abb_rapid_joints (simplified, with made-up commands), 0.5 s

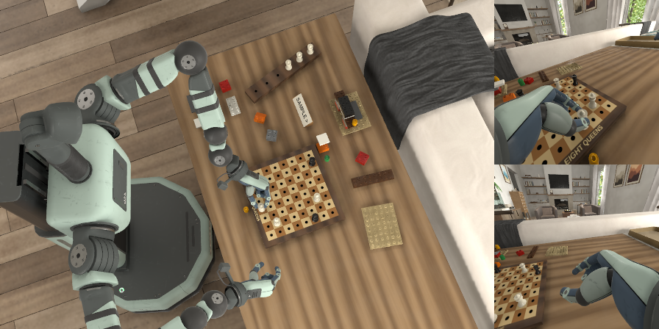R joints 119 82 53 124 22 14 -21, 509 -242 159, 26 72 -64, 94 -34 1, 18, tips 13 18 104, 13 61 105, 5 36 62, -8 33 55. L joints 110 19 43 114 5 34 0, 492 -38 66, 1 -65 -76, -100 -1 0, 4, tips 13 -28 104, 13 -52 105, 6 -37 53, -9 -36 47. Torso joints 589. Base. Camera 595 -526 1868, -7 32 -94, 99 -5 -9
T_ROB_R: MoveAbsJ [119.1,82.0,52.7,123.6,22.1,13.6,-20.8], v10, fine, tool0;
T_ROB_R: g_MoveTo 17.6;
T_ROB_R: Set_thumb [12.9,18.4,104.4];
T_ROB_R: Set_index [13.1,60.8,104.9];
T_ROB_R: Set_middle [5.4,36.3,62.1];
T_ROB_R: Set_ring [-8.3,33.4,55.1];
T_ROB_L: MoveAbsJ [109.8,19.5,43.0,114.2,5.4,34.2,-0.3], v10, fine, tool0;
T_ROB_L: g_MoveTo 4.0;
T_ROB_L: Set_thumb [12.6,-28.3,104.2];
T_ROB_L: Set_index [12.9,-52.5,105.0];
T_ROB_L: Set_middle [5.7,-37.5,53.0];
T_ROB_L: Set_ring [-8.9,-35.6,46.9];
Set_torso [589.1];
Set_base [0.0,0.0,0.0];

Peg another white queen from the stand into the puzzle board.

T_ROB_R: g_MoveTo 17.9;
T_ROB_R: Set_thumb [13.0,18.2,104.4];
T_ROB_R: Set_middle [5.4,36.3,61.7];
T_ROB_R: Set_ring [-8.3,33.7,54.4];
T_ROB_L: MoveAbsJ [109.0,19.2,42.6,113.8,4.6,34.6,-0.9], v10, fine, tool0;
T_ROB_L: g_MoveTo 0.0;
T_ROB_L: Set_thumb [13.7,-38.9,101.1];
T_ROB_L: Set_index [14.4,-42.4,101.9];
T_ROB_L: Set_middle [5.7,-37.1,53.2];
T_ROB_L: Set_ring [-8.8,-35.2,47.5];
Set_base [-0.3,0.2,0.0];
